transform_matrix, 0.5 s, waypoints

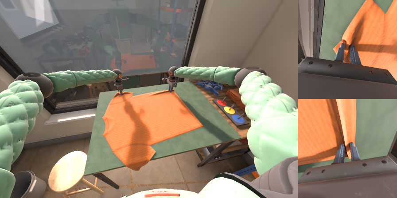R 908 -397 14, 0 0 -100, 99 13 0, 18. L 960 87 14, 1 0 -100, -99 -13 0, 17. Base. Head -12 43. Camera 147 -20 677, 71 -15 -69, -20 -98 0
right matrix: -0.134 0.991 -0.001 0.908 0.991 0.134 0.004 -0.397 0.004 -0.001 -1.000 0.014; gripper: 0.018
left matrix: 0.133 -0.991 0.005 0.960 -0.991 -0.133 -0.002 0.087 0.002 -0.005 -1.000 0.014; gripper: 0.017
base: 0.000 0.000 0.000
head: -0.203 0.751

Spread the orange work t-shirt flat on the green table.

right matrix: -0.135 0.991 -0.003 0.901 0.991 0.135 0.002 -0.397 0.002 -0.003 -1.000 0.012; gripper: 0.008
left matrix: 0.134 -0.991 0.004 0.953 -0.991 -0.134 -0.001 0.086 0.001 -0.004 -1.000 0.013; gripper: 0.008
head: -0.205 0.751
